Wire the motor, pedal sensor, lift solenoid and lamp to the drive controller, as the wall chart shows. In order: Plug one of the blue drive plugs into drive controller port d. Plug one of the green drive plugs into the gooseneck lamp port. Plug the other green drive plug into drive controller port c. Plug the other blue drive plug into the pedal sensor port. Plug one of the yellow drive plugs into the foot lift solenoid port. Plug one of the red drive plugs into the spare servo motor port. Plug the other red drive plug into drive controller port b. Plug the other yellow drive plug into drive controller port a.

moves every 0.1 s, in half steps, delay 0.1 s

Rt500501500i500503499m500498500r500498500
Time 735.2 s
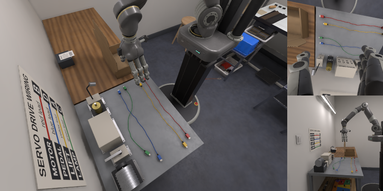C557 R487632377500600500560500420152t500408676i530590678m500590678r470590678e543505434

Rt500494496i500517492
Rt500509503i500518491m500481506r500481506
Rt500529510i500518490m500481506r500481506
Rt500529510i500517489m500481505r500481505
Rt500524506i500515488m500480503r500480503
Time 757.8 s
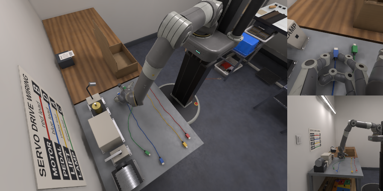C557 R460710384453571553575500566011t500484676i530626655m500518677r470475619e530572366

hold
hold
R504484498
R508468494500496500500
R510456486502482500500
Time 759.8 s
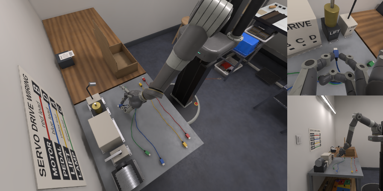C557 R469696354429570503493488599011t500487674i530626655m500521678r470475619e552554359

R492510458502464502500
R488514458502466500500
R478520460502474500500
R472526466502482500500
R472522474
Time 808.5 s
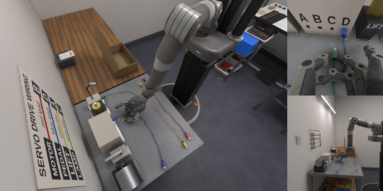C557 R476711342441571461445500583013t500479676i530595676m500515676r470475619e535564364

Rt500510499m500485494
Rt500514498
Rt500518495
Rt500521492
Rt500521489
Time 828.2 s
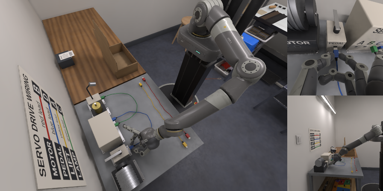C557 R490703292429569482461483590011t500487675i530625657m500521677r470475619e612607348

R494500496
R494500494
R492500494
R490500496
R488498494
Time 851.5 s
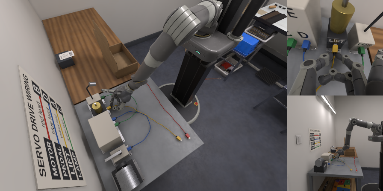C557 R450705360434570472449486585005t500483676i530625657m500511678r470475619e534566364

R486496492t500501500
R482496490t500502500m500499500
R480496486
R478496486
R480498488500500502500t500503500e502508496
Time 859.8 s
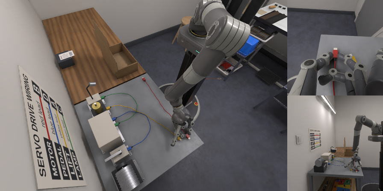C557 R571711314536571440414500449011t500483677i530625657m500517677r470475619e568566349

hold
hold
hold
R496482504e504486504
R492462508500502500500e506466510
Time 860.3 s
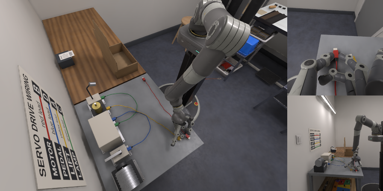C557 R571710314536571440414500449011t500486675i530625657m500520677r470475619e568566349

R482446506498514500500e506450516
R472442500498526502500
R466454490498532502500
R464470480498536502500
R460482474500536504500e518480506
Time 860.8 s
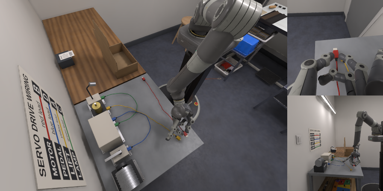C557 R563697313522570432405498467011t500486675i530625657m500520677r470475619e570553354

R460490470500536504500e524488500
R460494466498536504500e524496498
R460498466500538504500e528500496
R462500466500538504500e532502494
R462500464500536504500e536504494
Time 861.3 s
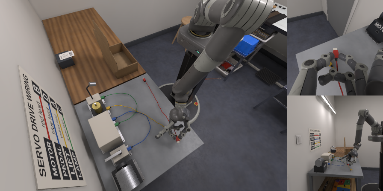C557 R551695304496570429400496502011t500486674i530625657m500520677r470475619e575550354

R462502464500536504500
R460500464500538506500
R460500464502538506500
R462500464502536504500
R460500462502536504500e562522490
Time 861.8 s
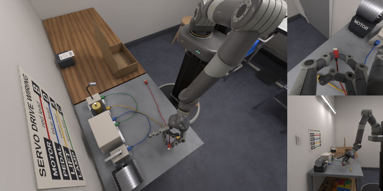C557 R540695295470570436407492536011t500486674i530625657m500520677r470475619e585551353

R460500462502538506500e572532488
R462500462502538506500e576540490
R460500462502538504500e584552490
R458500462502536504500e598572492
R460500462502536504500e612600496
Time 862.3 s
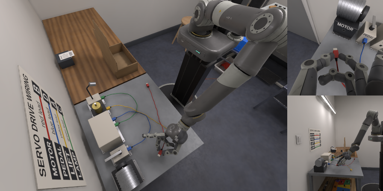C557 R528695285448570452425490566011t500486674i530625657m500520677r470475619e601560350

R468502466502532504500
R474502466502526504500
R472502468502526504500e574642516
R466506464502528504500e528636510
R458512462502530504500
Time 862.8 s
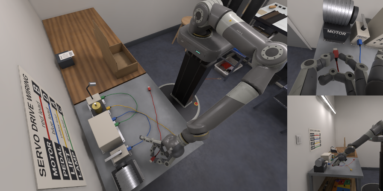C557 R518696276435570470447487584011t500486674i530625657m500521677r470475619e625590351

R450520462502522504500
R446528466502512502500
R456524474
R472518486
R488508494
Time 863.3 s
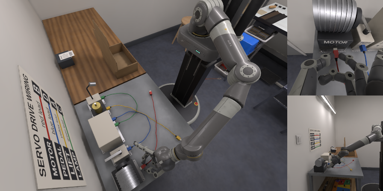C557 R506702267431570481460484590011t500486674i530625657m500521677r470475619e613614350

hold
hold
hold
hold
hold
Re496486494
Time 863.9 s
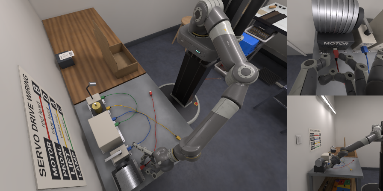C557 R505703267431569481460485590011t500486674i530625657m500521677r470475619e611615350

Re492476492
Re490474492
Re490476492
Re492482494
R498500500504504502500
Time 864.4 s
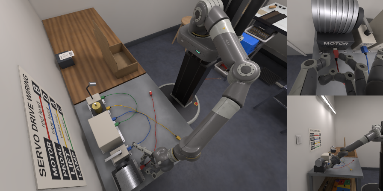C557 R505703267431569480460485590011t500486674i530625657m500521677r470475619e609610348

R496500498506506504500
R496502496508508504500
R498500496506508504500
R498500496504504504500
R494500498
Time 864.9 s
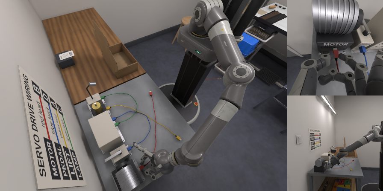C557 R505703266428568488465479591011t500486674i530625657m500521677r470475619e606614348

R492500496
R492500496
R492500496
R490500494
R488500494
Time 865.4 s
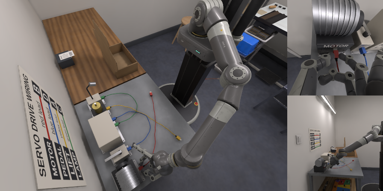C557 R503703265427567489466478591011t500487674i530625657m500521677r470475619e603615348

R488500496
R490500498
hold
R496502502
R498502504
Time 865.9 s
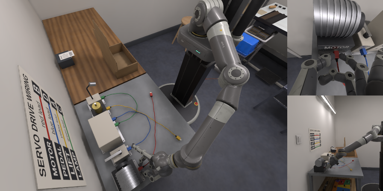C557 R503703264427568489466478591011t500488673i530625657m500522678r470475619e601615348

R498502504
R498500502
hold
hold
hold
Re496488498
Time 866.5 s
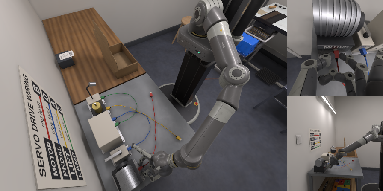C557 R503703265427567489466478591011t500488673i530625657m500522678r470475619e602615348

hold
Re492482496
R498500500502500500500
R498500500506500502500
R496500498508500506500
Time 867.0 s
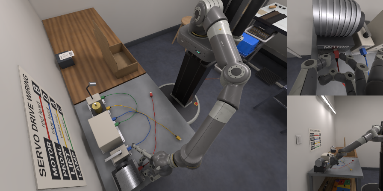C557 R503703265427567489465478591011t500488673i530625657m500522678r470475619e601612347

R494502496508500506500
R492502496506500504500e476508500
R490500496
R490500496
R490500498496500498500
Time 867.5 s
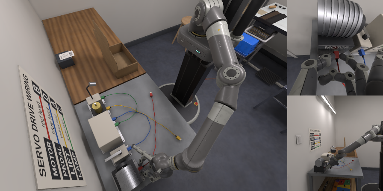C557 R503703264425565493467472590011t500489673i530625657m500523678r470475619e597614347

R492500500494498498500
R498500502496498498500
R500502504
R500502502
hold
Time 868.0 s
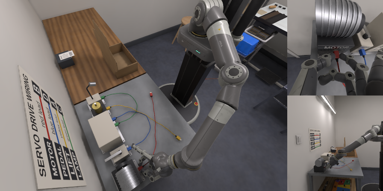C557 R502703265426567490466475590011t500489673i530625657m500523678r470475619e599612347

hold
Rt500485500m500499500
Rt500488498
Rt500489496
Rt500490499m500501500
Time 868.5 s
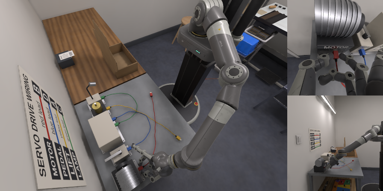C557 R502703265426566490466475590017t500481672i530625657m500522678r470475619e599612347

Rt500496501
Rt500500503
Rt500503502
hold
hold
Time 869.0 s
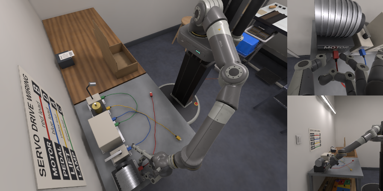C557 R502703265426566490466475590024t500475673i530625657m500523678r470475619e599612347

hold
hold
R504502510496490496500
R510506518490482492500
R516506524488478490500t500499501
R514506522490478492500t500498502m500501500
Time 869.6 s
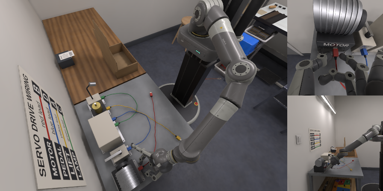C557 R504704267430569481457480588023t500477673i530625657m500523678r470475619e604607347

R508504514494486494500t500497502
hold
Rm500501500
Rt500499501
Rt500509501m500491501
Rm500491501
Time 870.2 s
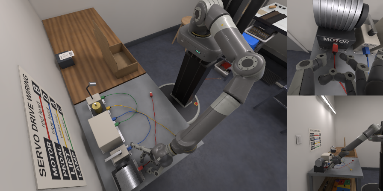C557 R506705269434570472449485585027t500474675i530625657m500524678r470475619e607599346

R500500500m500490500
Rm500492499
hold
hold
hold
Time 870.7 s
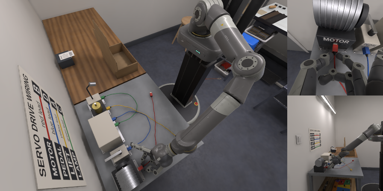C557 R506705269434570472449485585005t500483676i530625657m500512678r470475619e607599346

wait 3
R496498498
R490498496
R488498494
R486496492
R482496490
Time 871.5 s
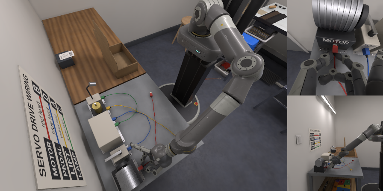C557 R505705269434570473449485585004t500483676i530625657m500510678r470475619e606599346

R480496488
R478498488m500501501
R480498488
Rm500500502
R480498490
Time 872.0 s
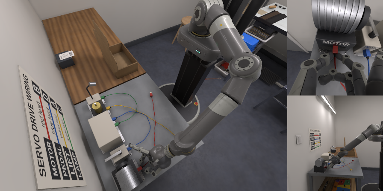C557 R504705268435571473449485585005t500483676i530625657m500511678r470475619e603599346

R482498490
R484498492
R496498500
R508496506
R508498506m500500499
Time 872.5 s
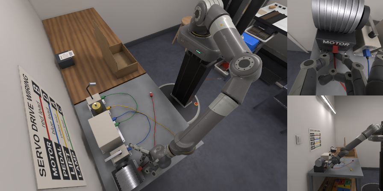C557 R504705268435570473449485585005t500483676i530625657m500511679r470475619e604599346

Rm500499498
Rm500500499
R502500500
hold
hold
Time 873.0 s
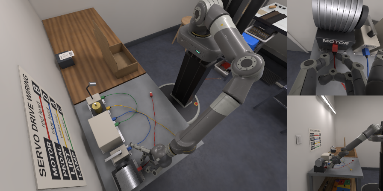C557 R505705269434570472449485585004t500483676i530625657m500510678r470475619e606599346

R498500502t500490500m500509499
hold
Rm500510500
Rm500508501
hold
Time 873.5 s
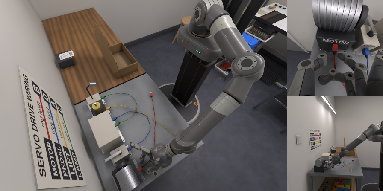C557 R505705269434570472449485585021t500475676i530625657m500519677r470475619e606599346

hold
hold
hold
hold
R510484508
R522468520500502500500
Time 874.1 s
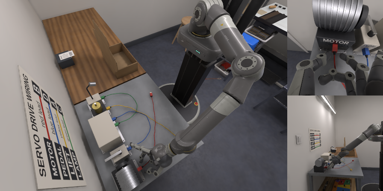C557 R505704269434570472449485585028t500473676i530625657m500524678r470475619e606599346

R530458542500512500500
R532462564498524500500
R524472568498534500500
R514484564498538500500
R508494562498538500500
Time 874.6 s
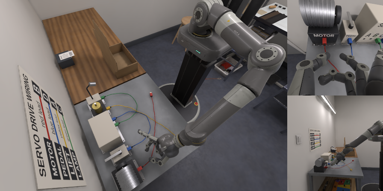C557 R512695283430570484465487593028t500473676i530625657m500524678r470475619e619591349

R506498564500538500500
R506500564500540500500
R504500564498540500500e506512502
R504502564498538500500e502508500
R502500564498538500500e504514502
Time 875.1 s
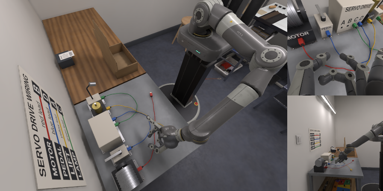C557 R514694301429570507500490599028t500473676i530625657m500524678r470475619e626594352

R502500564498538500500e500514500
R504500562500540500500e500518502
R502502564500540500500e500528502
R502500562498538500500e500526502
R502500564498538502500e502532504
